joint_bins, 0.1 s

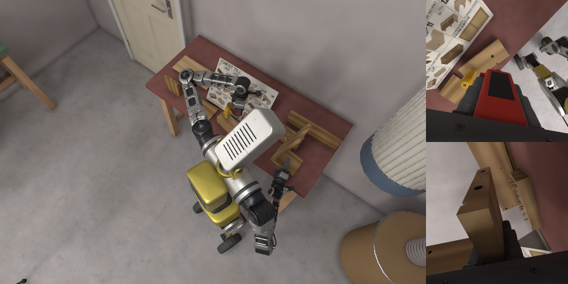R joints -6 23 -39 100 44 15 -108, 428 -39 91, 84 54 5, -7 20 -98, 18. L joints 97 76 -77 131 105 -104 14, 309 284 311, -1 0 -100, -68 -74 1, 42. Torso joints 475. Base. Camera -224 -326 1580, 22 37 -90, 84 -54 -2

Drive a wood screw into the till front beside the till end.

125 129 136 132 123 118 109 1 127 128 128 128 127 129 128 74 129 128 128 128
